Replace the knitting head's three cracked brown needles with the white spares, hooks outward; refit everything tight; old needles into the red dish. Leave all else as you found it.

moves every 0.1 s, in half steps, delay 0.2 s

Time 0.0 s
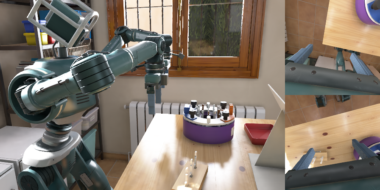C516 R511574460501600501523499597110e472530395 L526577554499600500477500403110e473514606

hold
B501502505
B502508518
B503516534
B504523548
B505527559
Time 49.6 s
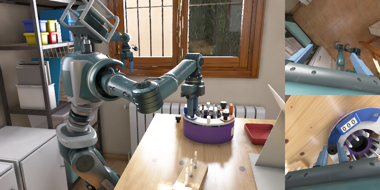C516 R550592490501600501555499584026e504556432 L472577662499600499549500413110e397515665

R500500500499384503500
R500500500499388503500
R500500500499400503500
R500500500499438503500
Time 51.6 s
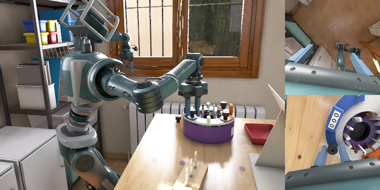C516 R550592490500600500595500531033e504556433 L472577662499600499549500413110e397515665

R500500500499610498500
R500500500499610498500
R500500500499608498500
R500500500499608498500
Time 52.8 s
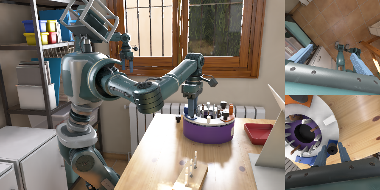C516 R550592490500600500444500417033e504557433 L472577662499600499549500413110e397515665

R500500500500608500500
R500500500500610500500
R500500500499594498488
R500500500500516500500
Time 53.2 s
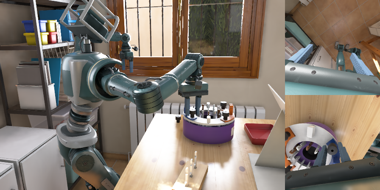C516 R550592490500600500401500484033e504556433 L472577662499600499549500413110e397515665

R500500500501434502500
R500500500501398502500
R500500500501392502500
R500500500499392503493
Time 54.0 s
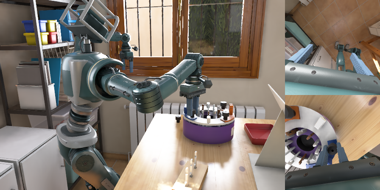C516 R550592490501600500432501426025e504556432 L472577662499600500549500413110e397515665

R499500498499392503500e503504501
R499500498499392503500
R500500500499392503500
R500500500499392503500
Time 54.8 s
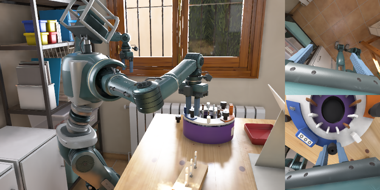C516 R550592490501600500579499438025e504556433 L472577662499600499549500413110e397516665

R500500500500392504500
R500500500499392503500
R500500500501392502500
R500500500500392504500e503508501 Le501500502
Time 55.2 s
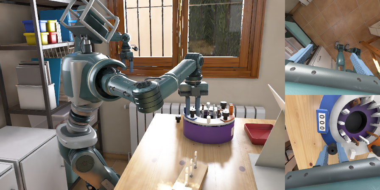C516 R550592490501600500599499517025e504556433 L472577662499600499549500413110e397516665

R500500500500390504500
R500500500500380504500
R500500500499388503500
R500500500499392503500
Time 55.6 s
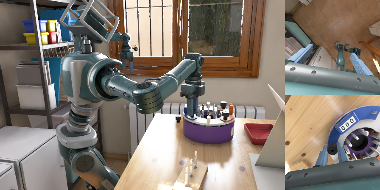C516 R550592490501600500556499583025e504557432 L472577662499600499549500413110e397516665

R500500500499390503500
R500500500501392502500
R500500500501400502500
R500500500499436503500
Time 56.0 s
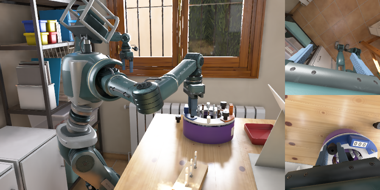C516 R550592490501600500475500597025e504557433 L472577662499600499549500413110e397516665

hold
hold
hold
R500500500500546500510
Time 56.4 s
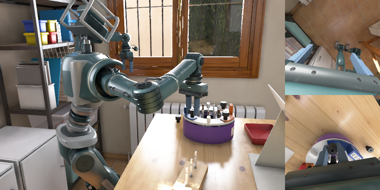C516 R550592490500600500433500574025e504556433 L472577662499600499549500413110e397516665

R500500500500592500507
R500500500500608500500
R500500500500608500500
R500500500499608498500
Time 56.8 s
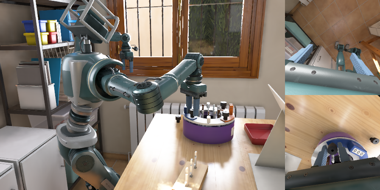C516 R550592490500600501462500592032e504556432 L472577662499600499549500413110e397516665

R500500500499608498500
R500500500499608498500
R500500500500608500500
R500500500499608498500
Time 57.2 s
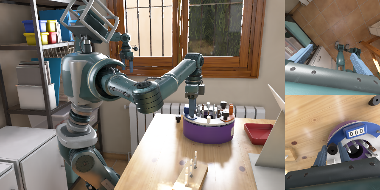C516 R550592490501600500532499595032e504556432 L472577662499600499549500413110e397516665

R500500500499610498500
R500500500499608498500
R500500500499608498500
R500500500499608498500
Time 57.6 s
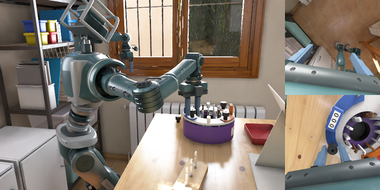C516 R550592490501600500591499541032e504556433 L472577662499600499549500413110e397516665

R500500500499608498500
R500500500499610498500
R500500500499608498500
R500500500499608498500
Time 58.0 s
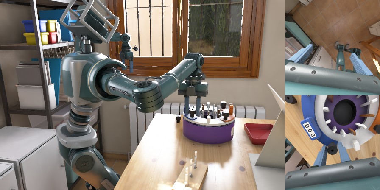C516 R550592490500600499587499451032e504556433 L472577662499600499549500413110e397516665

R500500500499608498500
R500500500499608498500
R500500500499608498500e499504498
R500500500499608498500
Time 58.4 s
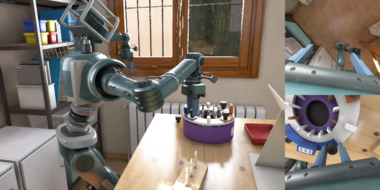C516 R550592490500600499523499403032e504555433 L472577662499600499549500413110e397516665

R500500500499610498500
R500500500499610498500
R500500500499608498500
R500500500499608498500
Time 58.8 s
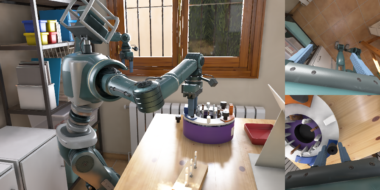C516 R550592490499600500453499412032e505556433 L472577662499600499549500413110e397516665

R500500500499608498500
R500500500499608498500
R500500500499594498488
R500500500500518500500
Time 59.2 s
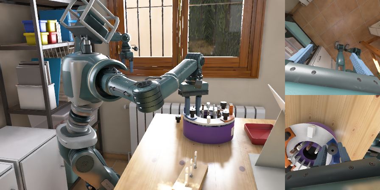C516 R550592490499600500401500485032e504556433 L472577662499600499549500413110e397516665

R500500500501434502500
R500500500501398502500
R500500500501392502500e502502499
R500500500502390503492
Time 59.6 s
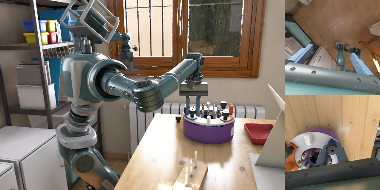C516 R550592490500600500400500499026e504555433 L472577662499600499549500413110e397516665

R500500500500390504500
R500500500500392504500
R500500500499392503500
R499500498499392503500
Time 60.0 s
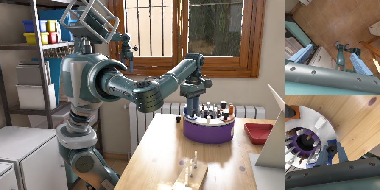C516 R550592490500600500433500426026e504556433 L472577662499600499549500413110e397516665

R499500498499392503500
R500500500499392503500
R500500500499390503500e503500501
R500500500499390503500e503500501
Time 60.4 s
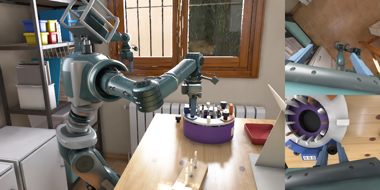C516 R550592490501600500508500400026e504555432 L472577663499600499549500413110e397516665

R500500500499392503500e503508501 Le501500502
R500500500499392503500
R500500500501386502500
R500500500500388504500
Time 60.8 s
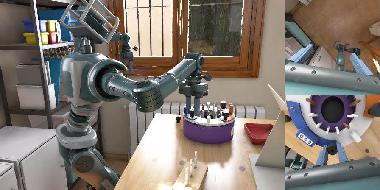C516 R550592490501600500577499437026e504556433 L472577662499600499549500413110e397516665

R500500500500390504500
R500500500502392503500
R500500500502392503500
R500500500500392504500
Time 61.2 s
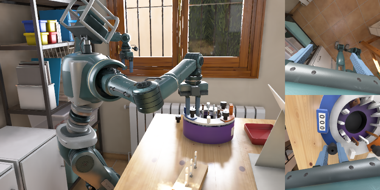C516 R550592490501600500599499517026e504556433 L472577662499600499549500413110e397516665

R500500500499392503500
R500500500499390503500
R500500500499390503500
R500500500499392503500
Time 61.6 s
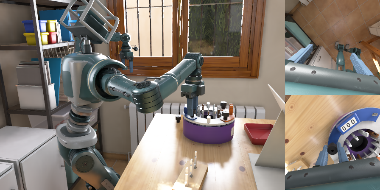C516 R550592490501600501563499577026e504556432 L472577662499600499549500413110e397516665

R500500500500392504500
R500500500499392503500
R500500500499398503500
R500500500499436503500
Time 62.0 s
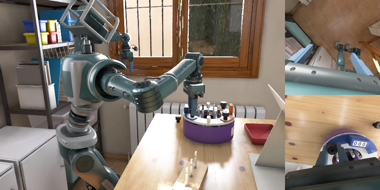C516 R550592490501600501486499599026e504556432 L472577662499600499549500413110e397516665

hold
hold
hold
R500500500500546500510
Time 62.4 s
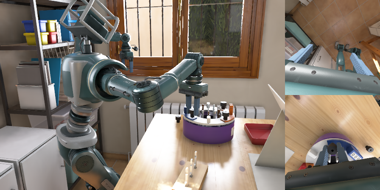C516 R550592490500600501433500574026e504556433 L472577662499600499549500413110e397516665

R500500500500590500507
R500500500500606500500
R500500500499608498500
R500500500499608498500
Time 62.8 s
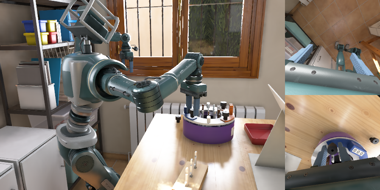C516 R550592490500600501461499592033e504556432 L472577662499600499549500413110e397516665

R500500500499608498500
R500500500500608500500
R500500500500608500500
R500500500499608498500
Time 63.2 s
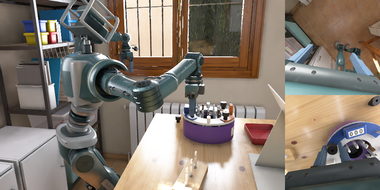C516 R550592490501600501531499595033e504555432 L472577662499600499549500413110e397516665

R500500500499608498500
R500500500499606498500
R500500500499608498500
R500500500499608498500
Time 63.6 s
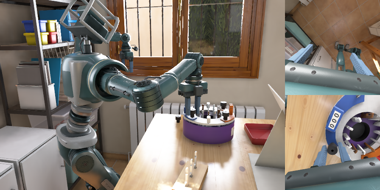C516 R550592490500600500595500532033e504555433 L472577662499600499549500413110e397516665

R500500500499608498500
R499500498499608498500
R499500498499608498500
R500500500499606498500
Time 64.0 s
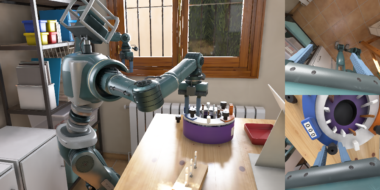C516 R550592490500600500588500453033e504555433 L472577662499600499549500413110e397516665

R500500500499606498500
R500500500499608498500
R500500500499594498488
R500500500500516500500
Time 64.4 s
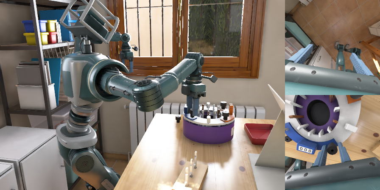C516 R550592490500600499536500407033e504555433 L472577662499600499549500413110e397516665

R500500500500436500500
R500500500500400500500
R500500500501392502500e504506500
R500500500501390502493
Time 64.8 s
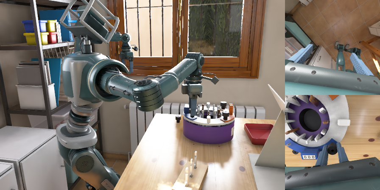C516 R550592490500600500511500401026e504555433 L472577662499600499549500413110e397516665

R500500500499392503500
R500500500499392503504
R500500500501392502500
R500500500501392502500
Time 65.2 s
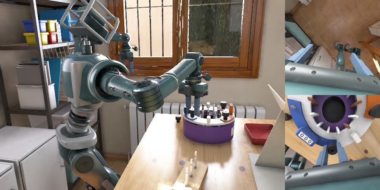C516 R550592490501600499580499440025e504555433 L472577662499600499549500413110e397517665

R500500500500392504500
R500500500500392504500
R500500500502392503500
R500500500502392503500
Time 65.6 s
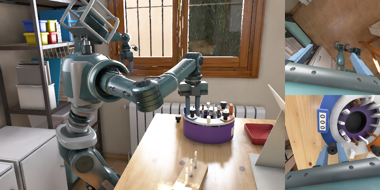C516 R550592490501600500598499518025e504555432 L472577662500600500549500413110e397517665

R500500500499392503500
R500500500499392503500
R500500500499392503500
R500500500499392503500
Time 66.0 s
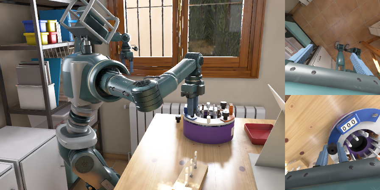C516 R550592490501600501554499584025e503555432 L472577662499600499549500413110e397517665

R498500501501394502500
R498500501501392502500
R500500500501400502500
R500498500499438503500
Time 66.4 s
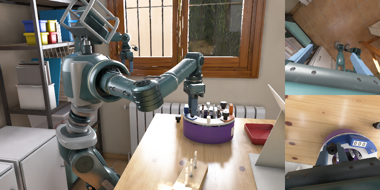C516 R550592490500600501475499597025e504555432 L472577662499600499549500413110e397517665

R500494500500478500500
hold
hold
hold
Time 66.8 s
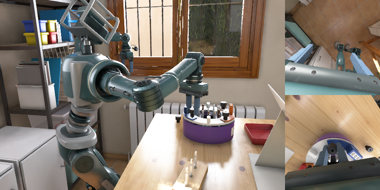C516 R550591490499600501433499574025e504555433 L472577662499600499549500413110e397517665

R499484498500506500500
R500470496500518500500
R500476486500550500500
R501492476499582498500
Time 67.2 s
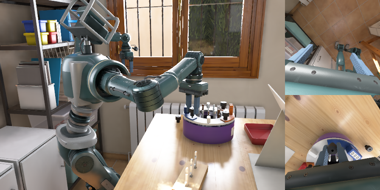C516 R550589490500600501434499575025e504555433 L472577662499600499549500413110e397517665

R500504467499596498500
R501510464499598498500
R504514465500598500500
R502516466500598500500
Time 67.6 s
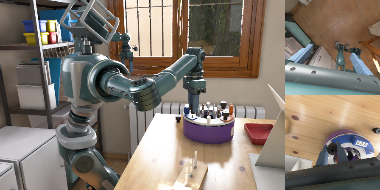C516 R550587485500600501482499598025e501553431 L472577662499600499549500413110e397517665

R502520466499598498500e471494488
R501522464499598498500
R502522466499598498500
R502524466499598498500
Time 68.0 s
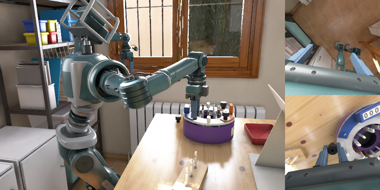C516 R551591477500600501554499584025e494551428 L472577662499600499549500413110e397517665

R500526467499598498500
R500528467499600498500
R501530468499600498500
R502534470499598498500e486496497
